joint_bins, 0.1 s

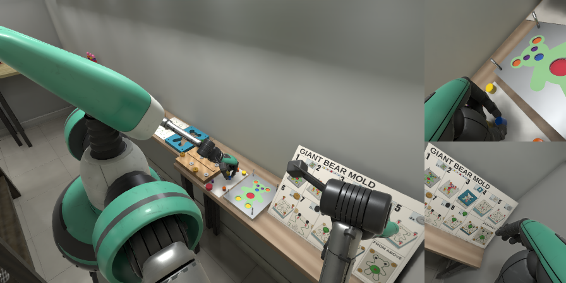R joints 1 66 46 128 78 -106 20, 338 -400 369, 0 0 -100, 100 0 0, 96, tips 15 -12 123, 21 106 124, 4 106 125, -13 107 122, -28 104 102. L joints 68 52 -95 114 28 -60 76, 459 132 32, 0 0 -100, -100 9 0, 3, tips 15 -32 124, 16 -58 125, 6 -44 70, -10 -40 62, -21 -39 56. Torso joints 348. Base. Camera -12 -479 810, 42 68 -60, 83 -55 -3

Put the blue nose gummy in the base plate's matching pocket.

128 128 128 127 128 128 128 255 128 128 128 128 128 128 128 128 128 128 128 128 128 128 128 131 117 130 122 132 122 128 1 128 128 128 128 128 128 128 128 127 128 128 127 128 128 128 128 128 128 128
